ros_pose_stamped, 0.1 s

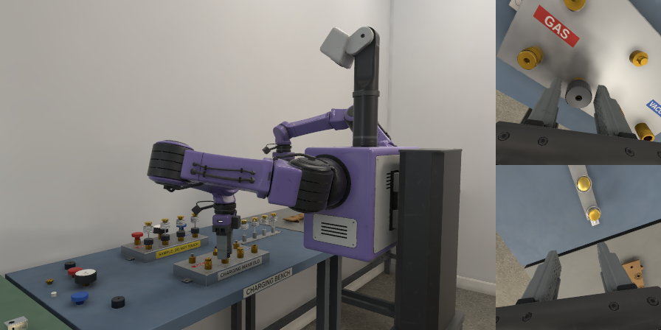R 577 -385 238, 0 0 -100, 98 -18 0, 50. L 435 119 66, 0 0 -100, 46 -89 0, 44. Base. Camera -340 908 405, 65 -75 -6, -76 -65 0
right_pose: {position: {x: 0.5771, y: -0.3850, z: 0.2375}, orientation: {x: -0.768, y: -0.640, z: -0.001, w: 0.002}}
right_gripper: {position: 0.0495}
left_pose: {position: {x: 0.4348, y: 0.1194, z: 0.0662}, orientation: {x: 0.972, y: 0.237, z: 0.000, w: 0.002}}
left_gripper: {position: 0.0445}
base: {forward: 0.0000, left: 0.0000, turn_left: 0.000}

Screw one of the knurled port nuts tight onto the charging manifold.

right_pose: {position: {x: 0.5772, y: -0.3850, z: 0.2377}, orientation: {x: -0.768, y: -0.640, z: -0.001, w: 0.002}}
left_pose: {position: {x: 0.4353, y: 0.1192, z: 0.0668}, orientation: {x: 0.860, y: 0.511, z: -0.003, w: 0.000}}
